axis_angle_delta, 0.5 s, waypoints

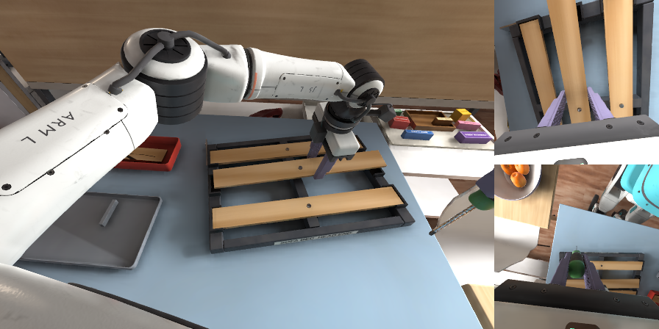R 380 -240 288, 0 0 -100, -28 96 0, 29. L 565 -51 63, 16 5 -99, -90 -40 -17, 52. Base. Head 16 48. Camera 145 22 497, 64 18 -75, 27 -96 0

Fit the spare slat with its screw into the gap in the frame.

right position: 0.0 0.0 0.0; gripper: 0.0
left position: -0.3 0.5 -0.5; rotation: 0.46 -0.89 0.00 2.3; gripper: 4.2
base: 0.0 0.0 0.0
